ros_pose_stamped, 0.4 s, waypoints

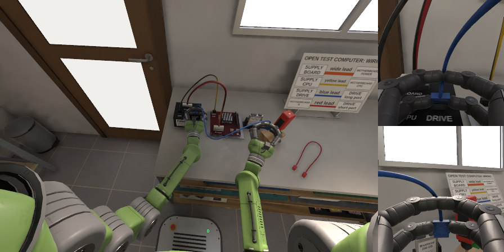R 506 -296 1069, 88 -39 27, -41 -91 -1, 0, tips 19 -9 129, 18 0 130, -18 17 130, -18 -18 130. L 648 21 974, 100 0 2, 0 -100 1, 0, tips 18 9 131, 18 -5 132, -18 -18 130, -18 17 130. Base. Camera 96 7 1589, 58 5 -81, 9 -100 0
right_pose: {position: {x: 0.5065, y: -0.2957, z: 1.0687}, orientation: {x: 0.592, y: -0.129, z: 0.779, w: 0.162}}
right_gripper: {position: 0.0000}
right_thumb: {thumb_x: 0.0186, thumb_y: -0.0093, thumb_z: 0.1289}
right_index: {index_x: 0.0184, index_y: -0.0001, index_z: 0.1297}
right_middle: {middle_x: -0.0184, middle_y: 0.0172, middle_z: 0.1304}
right_ring: {ring_x: -0.0184, ring_y: -0.0179, ring_z: 0.1305}
left_pose: {position: {x: 0.6485, y: 0.0208, z: 0.9735}, orientation: {x: 0.699, y: 0.006, z: 0.715, w: 0.002}}
left_gripper: {position: 0.0000}
left_thumb: {thumb_x: 0.0182, thumb_y: 0.0093, thumb_z: 0.1306}
left_index: {index_x: 0.0184, index_y: -0.0047, index_z: 0.1319}
left_middle: {middle_x: -0.0184, middle_y: -0.0184, middle_z: 0.1299}
left_ring: {ring_x: -0.0184, ring_y: 0.0172, ring_z: 0.1295}
base: {forward: 0.0000, left: 0.0000, turn_left: 0.000}

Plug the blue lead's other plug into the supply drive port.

right_pose: {position: {x: 0.5096, y: -0.2964, z: 1.0669}, orientation: {x: 0.595, y: -0.128, z: 0.777, w: 0.163}}
right_gripper: {position: 0.0001}
right_thumb: {thumb_x: 0.0185, thumb_y: 0.0077, thumb_z: 0.1169}
right_index: {index_x: 0.0184, index_y: -0.0262, index_z: 0.1056}
right_middle: {middle_x: -0.0184, middle_y: -0.0113, middle_z: 0.1099}
right_ring: {ring_x: -0.0184, ring_y: 0.0111, ring_z: 0.1095}
left_pose: {position: {x: 0.6497, y: 0.0212, z: 0.9557}, orientation: {x: 0.705, y: 0.005, z: 0.710, w: 0.002}}
left_thumb: {thumb_x: 0.0184, thumb_y: -0.0091, thumb_z: 0.1150}
left_index: {index_x: 0.0184, index_y: 0.0250, index_z: 0.1039}
left_middle: {middle_x: -0.0184, middle_y: 0.0112, middle_z: 0.1096}
left_ring: {ring_x: -0.0184, ring_y: -0.0102, ring_z: 0.1097}
base: {forward: 0.0001, left: 0.0000, turn_left: 0.000}
